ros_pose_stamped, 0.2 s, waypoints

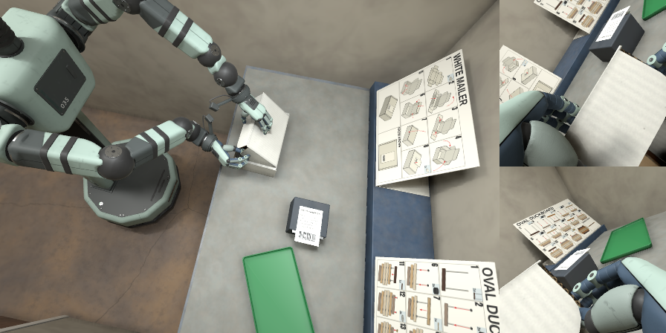R 667 18 924, 91 37 -16, 38 -93 1, 1, tips 13 35 104, 20 47 105, 3 51 103, -10 54 101. L 669 115 954, 13 -4 -99, -96 26 -13, 70, tips 13 2 104, 17 -81 105, 3 -79 105, -11 -80 102. Base. Camera 736 -357 1744, -5 38 -92, 96 26 5
right_pose: {position: {x: 0.6671, y: 0.0176, z: 0.9235}, orientation: {x: -0.748, y: -0.149, z: -0.635, w: 0.121}}
right_gripper: {position: 0.0011}
right_thumb: {thumb_x: 0.0130, thumb_y: 0.0351, thumb_z: 0.1040}
right_index: {index_x: 0.0195, index_y: 0.0466, index_z: 0.1045}
right_middle: {middle_x: 0.0034, middle_y: 0.0510, middle_z: 0.1030}
right_ring: {ring_x: -0.0099, ring_y: 0.0536, ring_z: 0.1013}
left_pose: {position: {x: 0.6691, y: 0.1147, z: 0.9538}, orientation: {x: -0.606, y: 0.793, z: -0.055, w: 0.039}}
left_gripper: {position: 0.0696}
left_thumb: {thumb_x: 0.0125, thumb_y: 0.0020, thumb_z: 0.1042}
left_index: {index_x: 0.0174, index_y: -0.0809, index_z: 0.1053}
left_middle: {middle_x: 0.0031, middle_y: -0.0795, middle_z: 0.1051}
left_ring: {ring_x: -0.0106, ring_y: -0.0798, ring_z: 0.1023}
base: {forward: 0.0000, left: 0.0000, turn_left: 0.000}

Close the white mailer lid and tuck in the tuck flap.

right_pose: {position: {x: 0.6674, y: 0.0179, z: 0.9240}, orientation: {x: -0.748, y: -0.151, z: -0.635, w: 0.122}}
right_gripper: {position: 0.0000}
right_thumb: {thumb_x: 0.0132, thumb_y: 0.0499, thumb_z: 0.0979}
right_index: {index_x: 0.0170, index_y: 0.0333, index_z: 0.0981}
right_ring: {ring_x: -0.0099, ring_y: 0.0535, ring_z: 0.1013}
left_pose: {position: {x: 0.6771, y: 0.1152, z: 0.9439}, orientation: {x: -0.606, y: 0.793, z: -0.046, w: 0.034}}
left_gripper: {position: 0.0560}
left_thumb: {thumb_x: 0.0125, thumb_y: -0.0002, thumb_z: 0.1043}
left_index: {index_x: 0.0174, index_y: -0.0769, index_z: 0.1053}
left_middle: {middle_x: 0.0032, middle_y: -0.0794, middle_z: 0.1051}
left_ring: {ring_x: -0.0105, ring_y: -0.0800, ring_z: 0.1023}
base: {forward: 0.0002, left: -0.0001, turn_left: 0.000}
